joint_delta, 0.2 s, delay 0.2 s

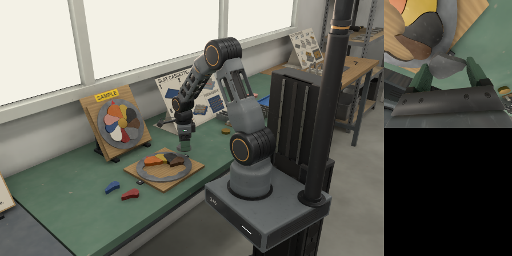R joints 87 23 119 -1 38 -60, 82 -392 71, -1 -1 -100, -44 -90 1, 74. Torso joints 514. Base. Camera 753 708 755, -49 -76 -43, -84 55 -2

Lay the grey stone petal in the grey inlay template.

R426457570501472154481 B500500500
